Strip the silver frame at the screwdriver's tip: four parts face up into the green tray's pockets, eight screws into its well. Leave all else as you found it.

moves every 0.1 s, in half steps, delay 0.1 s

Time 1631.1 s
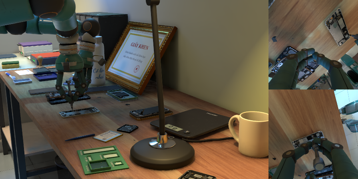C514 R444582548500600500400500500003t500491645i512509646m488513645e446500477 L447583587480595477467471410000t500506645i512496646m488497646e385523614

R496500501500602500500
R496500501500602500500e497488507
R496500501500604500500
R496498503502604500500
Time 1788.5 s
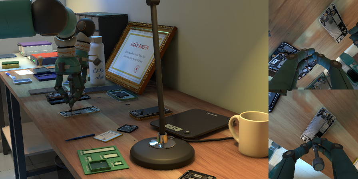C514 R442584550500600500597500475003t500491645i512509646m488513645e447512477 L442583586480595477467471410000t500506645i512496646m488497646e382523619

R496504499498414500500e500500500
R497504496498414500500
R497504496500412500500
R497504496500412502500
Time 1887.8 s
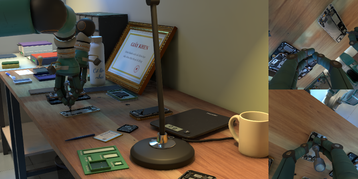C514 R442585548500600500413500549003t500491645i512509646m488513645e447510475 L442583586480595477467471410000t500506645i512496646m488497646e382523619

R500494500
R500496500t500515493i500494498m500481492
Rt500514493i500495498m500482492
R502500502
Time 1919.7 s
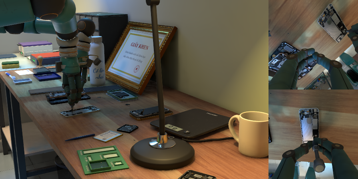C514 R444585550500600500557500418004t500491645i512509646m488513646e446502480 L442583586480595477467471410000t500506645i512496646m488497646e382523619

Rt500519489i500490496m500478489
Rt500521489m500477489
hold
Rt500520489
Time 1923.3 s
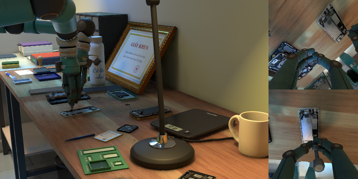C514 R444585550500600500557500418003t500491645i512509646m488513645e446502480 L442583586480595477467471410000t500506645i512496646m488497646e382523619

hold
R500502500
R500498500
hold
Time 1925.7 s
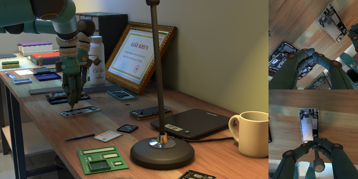C514 R444585550500600500557500418003t500491645i512509646m488513645e446502480 L442583586480595477467471410000t500506645i512496646m488497646e382523619

R500498500
hold
Rt500518490i500492497m500479490
R500500500t500514493i500496498m500482492
R500502500
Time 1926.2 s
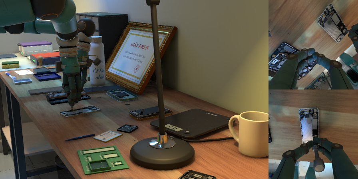C514 R444584550500600500557500418003t500490645i512509646m488513645e446502480 L443583586480595477467471410000t500506645i512496646m488497646e382523619

R500504500
R500504500
Rt500516493i500494498
Rt500518491i500493497m500480491
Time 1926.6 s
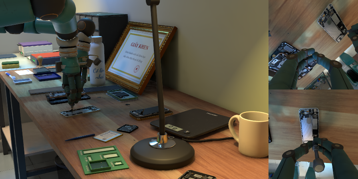C514 R444585550500600500557500418004t500490645i512509646m488513645e446502480 L442583586480595477467471410000t500506645i512496646m488497646e382523619

R500504498t500520490i500491497m500478490
Rt500521489i500490496m500478489
hold
hold
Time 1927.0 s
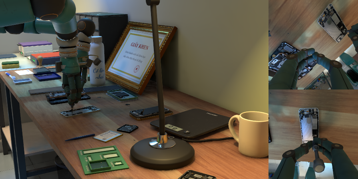C514 R444585550500600500557500418003t500491645i512509646m488513645e446502479 L442583586480595477467471410000t500506645i512496646m488497646e382523619

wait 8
R500504500500470500500
R498504500498436500500
R496504501498412500500e500504502
R496504501500398500500
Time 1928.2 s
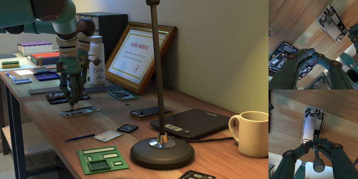C514 R443585550500600500584500446003t500491645i512509646m488513645e446503480 L442583586480595477467471410000t500506645i512496646m488497646e382523619

R496504499500392500500
R498504498500390500500e500504502
R497504496498390500500
R497504496498390500500
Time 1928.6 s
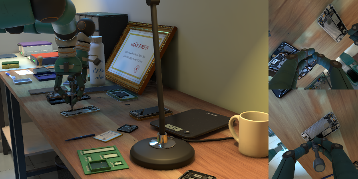C514 R443585550500600500599500512003t500491645i512509646m488513645e446503479 L443583586480595477467471410000t500506645i512496646m488497646e382523619

R495504497500390500500
R497504494500390500500e501504494
R499504494498390500500
R501504494498392500500
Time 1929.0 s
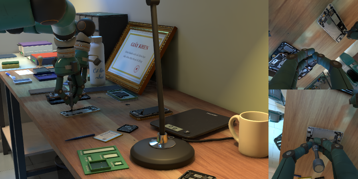C514 R442585549500600500552500586003t500491645i512509646m488513645e447505478 L443583586480595477467471410000t500506645i512496646m488497646e382523619

R501504496500392500500e501504496
R501502496500400500500
R501502496498436500500
R502502498498476500500
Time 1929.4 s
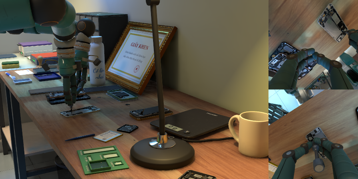C514 R442585549500600500488500599003t500491645i512509646m488513645e447506477 L443583586480595477467471410000t500506645i512496646m488497646e382523619

R500500500500496500500t500519490i500493497m500479490
Rt500514493i500496498m500483492
hold
hold
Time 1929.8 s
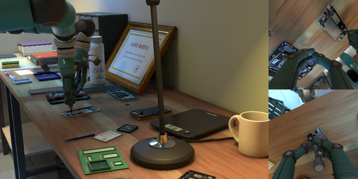C514 R442585549500600500486500599004t500490645i512509646m488513645e447506477 L443583586480595477467471410000t500506645i512496646m488497646e382523619

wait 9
R500496500
R500492500
R500492500
hold
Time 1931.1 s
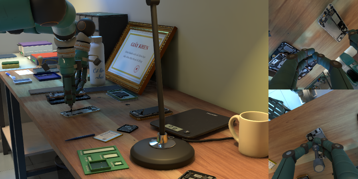C514 R442584549500600500486500599004t500490645i512509646m488513645e447505477 L443583586480595477467471410000t500506645i512496646m488497646e382523619

hold
R502500500
R502502500
R500504500
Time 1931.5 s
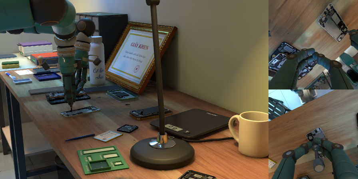C514 R443584549500600500486500599004t500490645i512509646m488513645e447505477 L443583586480595477467471410000t500506645i512496646m488497646e382523619

hold
R500504500
R500504500
R500504500
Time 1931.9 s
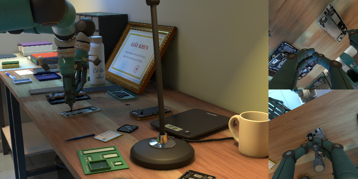C514 R442585549500600500486500599004t500490645i512509646m488513645e447506477 L443583586480595477467471410000t500506645i512496646m488497646e382523619

hold
hold
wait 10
R500494500
R500490500
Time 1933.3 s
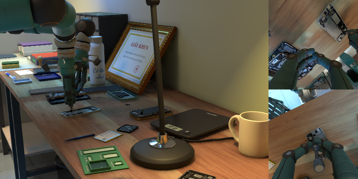C514 R442585549500600500486500599004t500490645i512509646m488513645e447506477 L443583586480595477467471410000t500506645i512496646m488497646e382523619

hold
hold
R502500498
R501500496
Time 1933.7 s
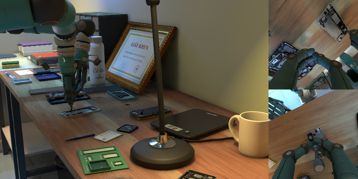C514 R443584548500600500486500599004t500490645i512509646m488513645e447505477 L443583586480595477467471410000t500506645i512496646m488497646e382523619

R502502498
R500504500
R500504500
R500504500
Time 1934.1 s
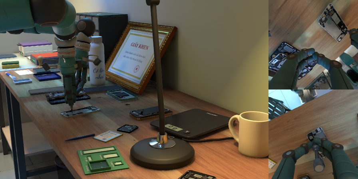C514 R443584548500600500486500599004t500490645i512509646m488513645e447506476 L443583586480595477467471410000t500506645i512496646m488497646e382523619

R500504500
R500506500t500516492i500495498m500482492
Rt500518491i500493498m500480491
Rt500520490i500491497m500478490
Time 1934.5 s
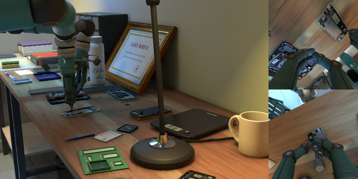C514 R443585548500600500486500599003t500491645i512509646m488513645e447506476 L442583586480595477467471410000t500506645i512496646m488497646e382523619

Rt500521488i500490496m500477489
hold
hold
hold
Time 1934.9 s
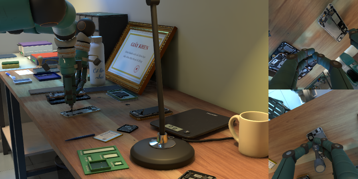C514 R443585548500600500486500599003t500491645i512509646m488513645e447506476 L442583586480595477467471410000t500506645i512496646m488497646e382523619

hold
hold
hold
hold
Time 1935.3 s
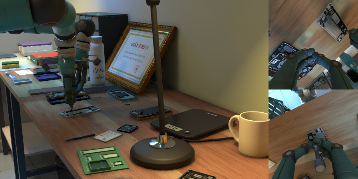C514 R443585548500600500486500599003t500491645i512509646m488513645e447506476 L442583586480595477467471410000t500506645i512496646m488497646e382523619

hold
hold
hold
hold
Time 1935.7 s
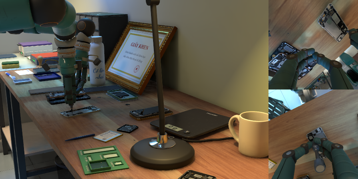C514 R443585548500600500486500599003t500491645i512509646m488513645e447506476 L442583586480595477467471410000t500506645i512496646m488497646e382523619

R500500498
R500498498
R502498500
Rt500515493i500495499m500481492
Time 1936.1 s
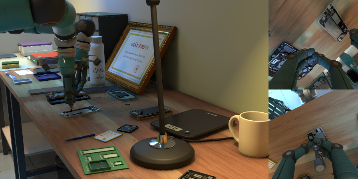C514 R443584548500600500486500599003t500491645i512509646m488513645e447506476 L443583586480595477467471410000t500506645i512496646m488497646e382523619

R500500500t500514493m500482492
R500502500i500495498
R500504500
R500504500
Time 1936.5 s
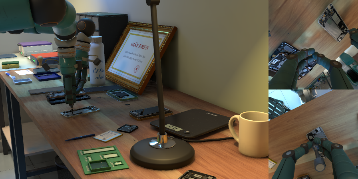C514 R443584548500600500486500599004t500490645i512509646m488513646e447506476 L443583586480595477467471410000t500506645i512496646m488497646e382523619

hold
Rt500517492i500493497m500480491
Rt500519490i500492496m500479490
Rt500521489i500490496m500477489
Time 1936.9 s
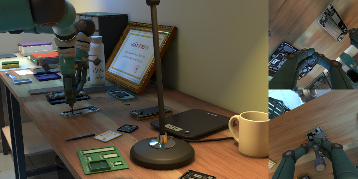C514 R443585548500600500486500599003t500491645i512509646m488513645e447506476 L442583586480595477467471410000t500506645i512496646m488497646e382523619

hold
hold
hold
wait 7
R500498500
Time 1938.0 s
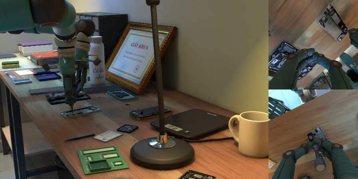C514 R443585548500600500486500599003t500491645i512509646m488513645e447506476 L442583586480595477467471410000t500506645i512496646m488497646e382523619

R500494500
Rt500518491i500492497m500479490
Rt500514493i500496498m500482492
R500500498
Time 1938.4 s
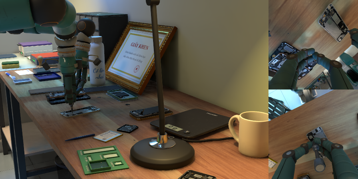C514 R443584548500600500486500599003t500491645i512509646m488513645e447506476 L443583586480595477467471410000t500506645i512496646m488497646e382523619

R498500498i500495498
R498502498
hold
R500504500
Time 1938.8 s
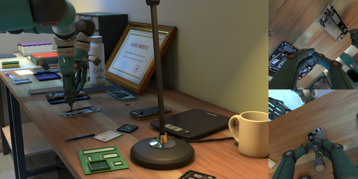C514 R443584548500600500486500599004t500491645i512509646m488513645e447506476 L443583586480595477467471410000t500506645i512496646m488497646e382523619

R500504500
R500504500
R500504500
hold
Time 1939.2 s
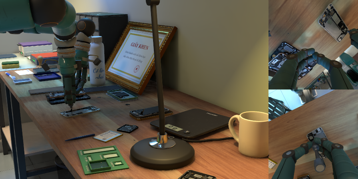C514 R443584548500600500486500599004t500491645i512509646m488513645e447506476 L442583586480595477467471410000t500506645i512496646m488497646e382523619

Rt500516492i500493497m500480491
Rt500518491i500491497m500479490
Rt500521489i500490496m500477489
hold
hold
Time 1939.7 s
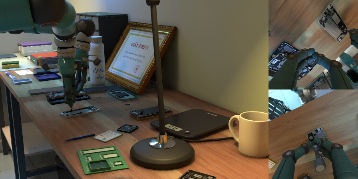C514 R443585548500600500486500599003t500491645i512509646m488513645e447506476 L442583586480595477467471410000t500506645i512496646m488497646e382523619

Rt500520489
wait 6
R502502500
R502498500
hold
Rt500518491i500492497m500479490
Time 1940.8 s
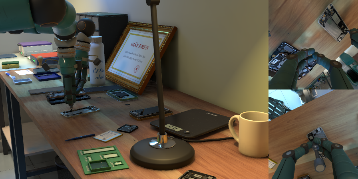C514 R443584548500600500486500599003t500491645i512509646m488513645e447506476 L443583586480595477467471410000t500506645i512496646m488497646e382523619

R500500500t500514493i500495498m500482492
R500502500
R500504500
R500504500
Rt500515493i500494498m500481492
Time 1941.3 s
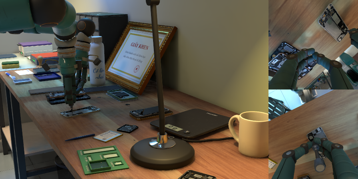C514 R443584548500600500486500599004t500490645i512509646m488513645e447506476 L442583586480595477467471410000t500506645i512496646m488497646e382523619

R500504500t500517492i500492497m500480491
Rt500519490i500491496m500478490
Rt500520489i500490496m500477489
hold
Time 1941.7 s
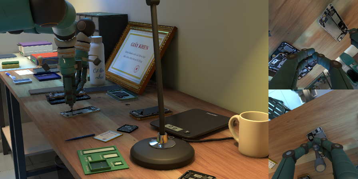C514 R443585548500600500486500599003t500491645i512509646m488513645e447506476 L442583586480595477467471410000t500506645i512496646m488497646e382523619

hold
hold
hold
hold
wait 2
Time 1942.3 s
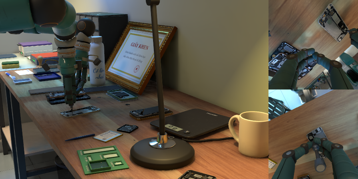C514 R443585548500600500486500599003t500491645i512509646m488513645e447506476 L442583586480595477467471410000t500506645i512496646m488497646e382523619

hold
hold
hold
R500504498500472500500e500496498
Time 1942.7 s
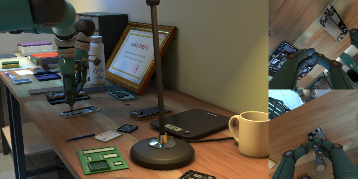C514 R443585548500600500486500599003t500491645i512509646m488513645e447506476 L442583586480595477467471410000t500506645i512496646m488497646e382523619

R502504498500440500500
R502504498498418500500
R504504497498408500500e500504502
R504504499500402500500
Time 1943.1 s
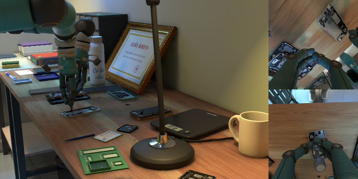C514 R443585548500600500438500578003t500491645i512509646m488513645e447506476 L442583586480595477467471410000t500506645i512496646m488497646e382523619

R504504499500400500500
R504504499498400500500e500502500
R504504499498406500500
R502504500500440500500
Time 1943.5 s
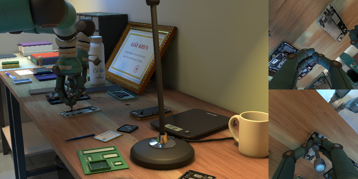C514 R444584548500600500404500526003t500491645i512509646m488513645e447507476 L443583586480595477467471410000t500506645i512496646m488497646e382523619

R500504498500476500500
hold
hold
hold
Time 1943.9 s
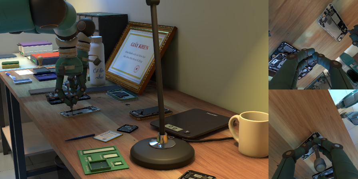C514 R444585548500600500400500508003t500491645i512509646m488513645e447507475 L442583586480595477467471410000t500506645i512496646m488497646e382523619

hold
hold
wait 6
R500502500
R500498498
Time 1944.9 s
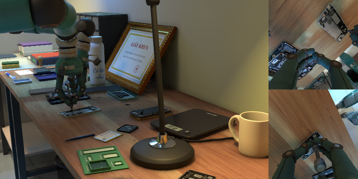C514 R444585548500600500400500508003t500491645i512509646m488513645e447507475 L442583586480595477467471410000t500506645i512496646m488497646e382523619

hold
Rt500518491i500492496m500479490
R500502500t500513494i500495498m500482492
hold
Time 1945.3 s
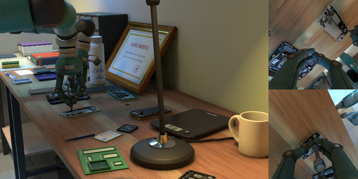C514 R444584547500600500400500508003t500491645i512509646m488513645e447507475 L443583586480595477467471410000t500506645i512496646m488497646e382523619

R500504500t500514494
hold
R500504500t500515493i500494498
Rt500517492i500492497m500480491
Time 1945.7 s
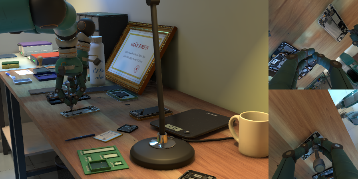C514 R444585547500600500400500508004t500490645i512509646m488513645e447507475 L442583586480595477467471410000t500506645i512496646m488497646e382523619

Rt500520490i500490496m500478490
Rt500521489m500477489
hold
Rt500520489
hold
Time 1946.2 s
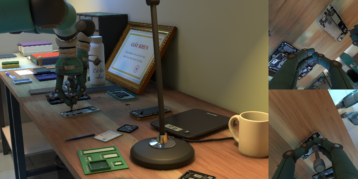C514 R444585547500600500400500508003t500491645i512509646m488513645e447507475 L442583586480595477467471410000t500506645i512496646m488497646e382523619

hold
hold
hold
hold
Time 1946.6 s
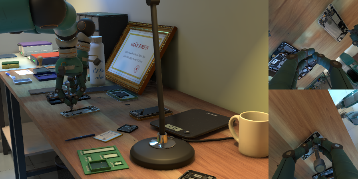C514 R444585547500600500400500508003t500491645i512509646m488513645e447507475 L442583586480595477467471410000t500506645i512496646m488497646e382523619

hold
hold
hold
R500500500
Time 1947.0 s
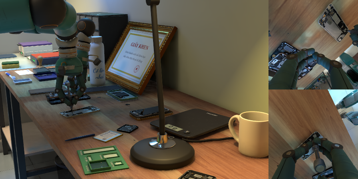C514 R444585547500600500400500508003t500491645i512509646m488513645e447507475 L442583586480595477467471410000t500506645i512496646m488497646e382523619

R500496500
R500496500
Rt500515493i500494498m500481492
R498498500t500514494i500495498m500482492
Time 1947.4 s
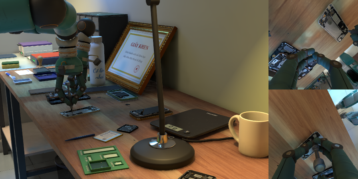C514 R444584547500600500400500508003t500491645i512509646m488513645e447507475 L443583586480595477467471410000t500506645i512496646m488497646e382523619

hold
R500502500
hold
R500504500
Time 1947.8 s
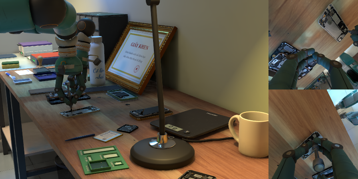C514 R444584547500600500400500508004t500490645i512509646m488513646e447507475 L443583586480595477467471410000t500506645i512496646m488497646e382523619

R500504500
R500504500
R500506500t500515492i500494497m500481491
Rt500518491i500492497m500480491
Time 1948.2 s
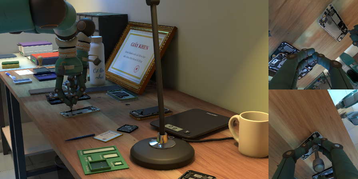C514 R444584547500600500400500508004t500490645i512509646m488513646e447507475 L442583586480595477467471410000t500506645i512496646m488497646e382523619

Rt500520490i500491496m500478490
Rt500520489i500490496m500477489
hold
hold
